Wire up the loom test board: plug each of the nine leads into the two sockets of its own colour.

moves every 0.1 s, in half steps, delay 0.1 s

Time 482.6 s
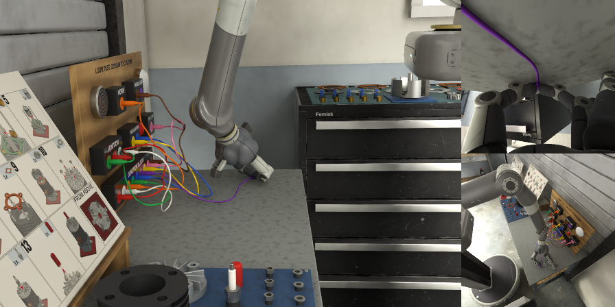C514 R513600587537575555427488567003t500486659i530617663m500511661r470614666e523457533

R500476500i500492506r500495504
R502474500t500524482i500492505r500492505
R502476500i500492505
R500478500m500463468r500496502
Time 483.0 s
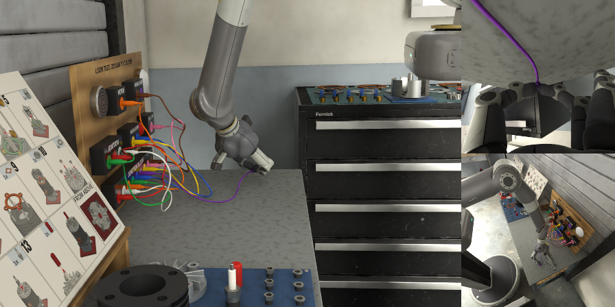C514 R513595587537575555427488567002t500486659i530607670m500511662r470605672e524452533

R500488500i500493504r500497502
Rr500496502
hold
Ri500496502r500498501
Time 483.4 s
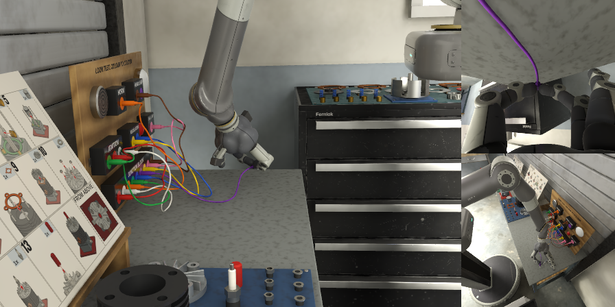C514 R513593587537575555427488567002t500486659i530600674m500511662r470600674e525451533

R500498500r500498501
R500492500
R498482498502498502500
R496474496506492506500i500498501e504472468
R492466492510486512500e505464448
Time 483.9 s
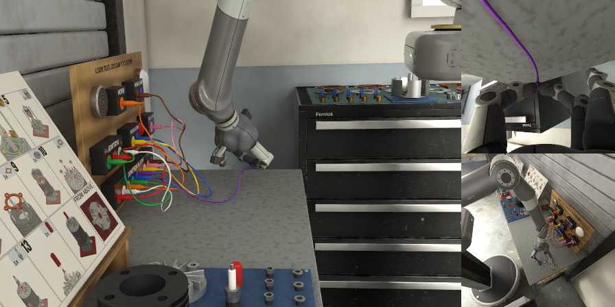C514 R513590587536575556426486566002t500486659i530598675m500511662r470599675e525448530

R486458488512478516500e509456430
R482452486514470518500
R478446482510462516500
R474440480506454510500
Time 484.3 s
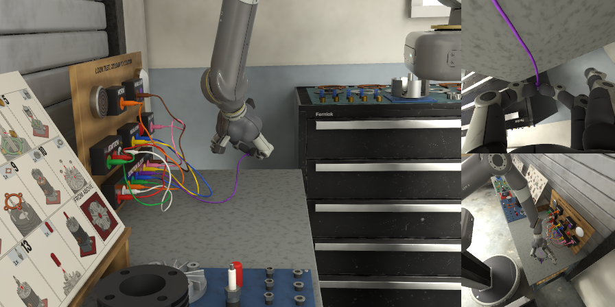C514 R509581584514572567417471548002t500486659i530597676m500511662r470599675e528437513

R476444482504454506500e529456424
R480454484502460502500e527464438
R480460486500462500500e526466462
R482460490500462500500e528464480
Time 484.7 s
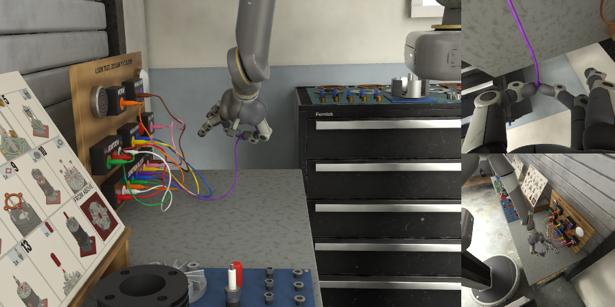C514 R503569580489571569407467519002t500486659i530597676m500511662r470599675e535428500

R484460490500460500500
R482460488500458500500
R478460490500458500500
R472458490500452500500
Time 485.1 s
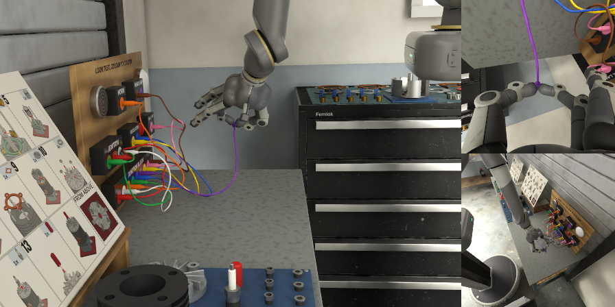C514 R499560577469572562406468490002t500486659i530597676m500511662r470599675e542417506

R466454486500444500500
R458456485500442500500
R452464489498444502500
R450470491498446502500
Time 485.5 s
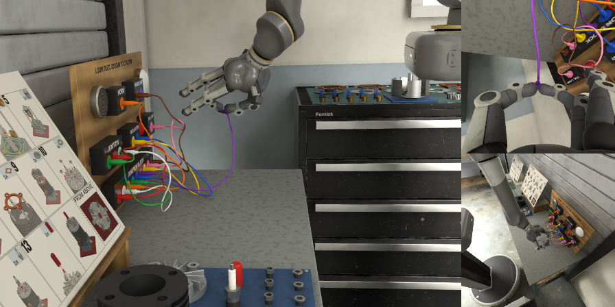C514 R491551574447572545418468453002t500486659i530597676m500511662r470599675e552408522

R448474493498448500500
R448478493498452500500
R448482495498454502500
R450484495498458502500
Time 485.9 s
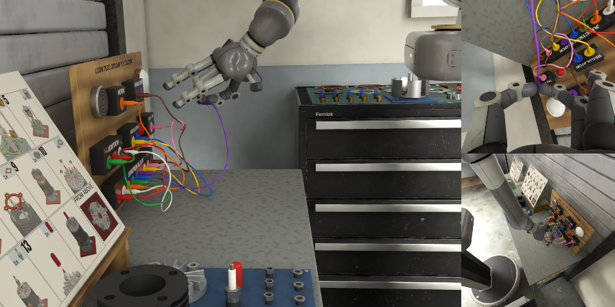C514 R479546571434572522440468427002t500486659i530597676m500511662r470599675e559406537

R454484495498462500500
R456484495498464500500
R456484495498468502500
R458486497498472502500
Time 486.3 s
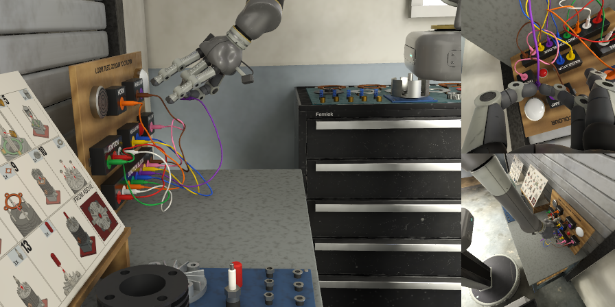C514 R470543570431572502463467413002t500486659i530597676m500511662r470599675e564408551

R460488497498474502500
R462488498496476502500
R460490499496478502500e500524538
R452492499498480502500e478524512
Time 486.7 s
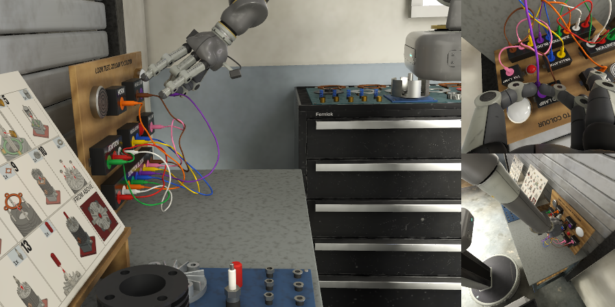C514 R461540569431571488480465408002t500486659i530597676m500511662r470599675e566413561

R452496497498482500500
R464500498
R482500502
hold
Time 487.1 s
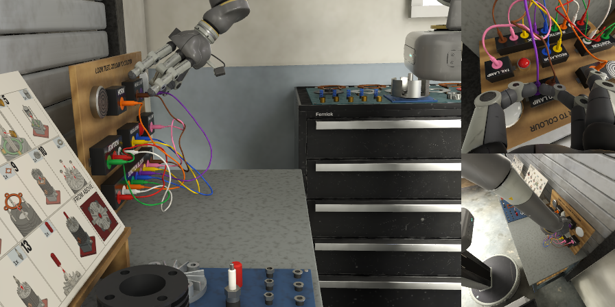C514 R452539569433571480489464407002t500486659i530597676m500511661r470599675e561416561

hold
hold
R500500500
R498500500
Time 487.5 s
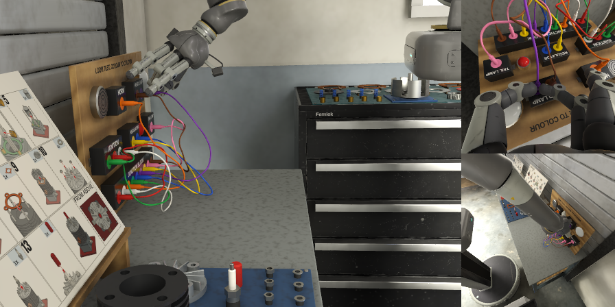C514 R452539569432571480489464407002t500486659i530597676m500511661r470599675e561416561

R496502502
R494504502
R492502502
R492500502
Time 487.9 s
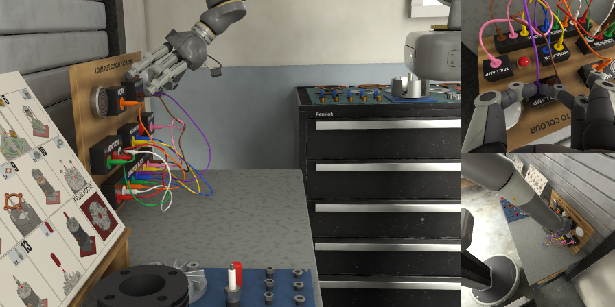C514 R450540569432571480489464407002t500486659i530597676m500511661r470599675e560417561

R492500502
R492500502
R492500500
R492498500
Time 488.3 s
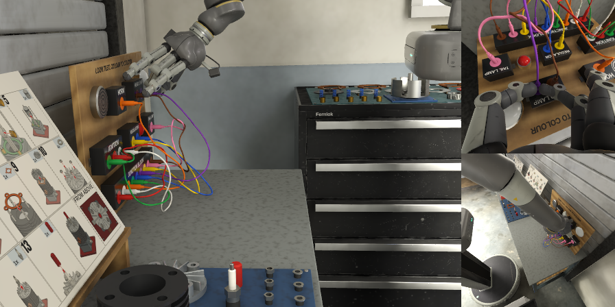C514 R450540569432571480489464407002t500486659i530597676m500511661r470599675e559418561

R490498500
hold
hold
R490500500
R488500500
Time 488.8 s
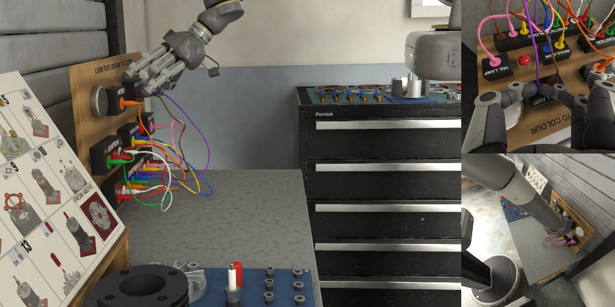C514 R449540569432571480489464407002t500486659i530597676m500511661r470599675e559418561

R488498500
hold
hold
Rt500523483m500463467r500499500
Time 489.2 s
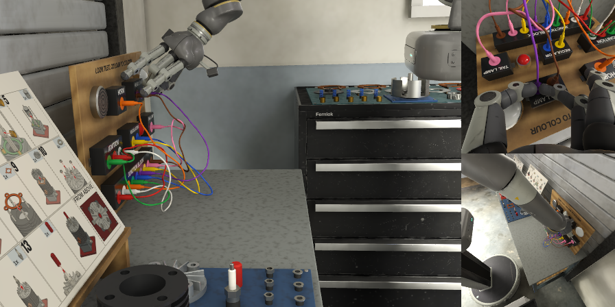C514 R449540569432571480489464407002t500486659i530597676m500511661r470599675e559418561

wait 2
R492498498r500497501
hold
R492498498
R492498498
R494500500
R496500500
R500500500
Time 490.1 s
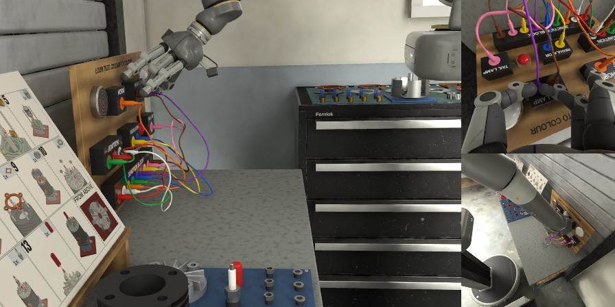C514 R448540569432571480489464407002t500486659i530597676m500511661r470595676e558418561

R502500498
hold
hold
R498500500
R492500500
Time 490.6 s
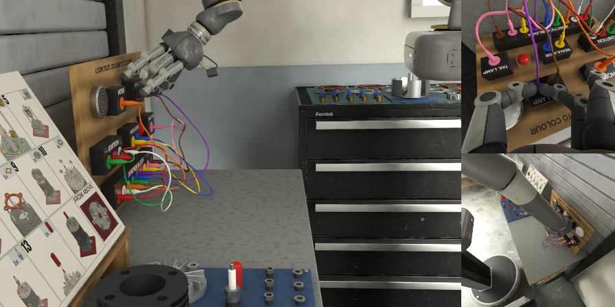C514 R448540569432571481489464407002t500486659i530597676m500511661r470595676e559418561

R488500500
R486500500
hold
Rt500518488m500470476
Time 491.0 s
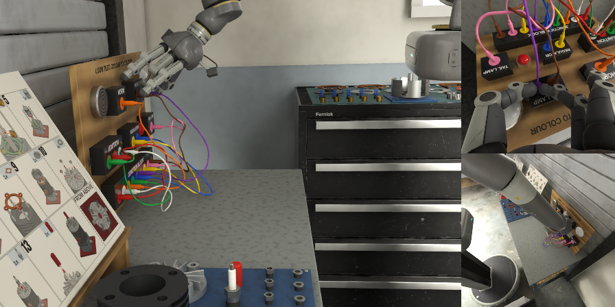C514 R448540569433571480489464407002t500486659i530597676m500511661r470595676e558418560

R494500500t500506496m500488493
R500500500t500499500m500501500
R502500500t500498500m500502500
Rt500496500m500504500
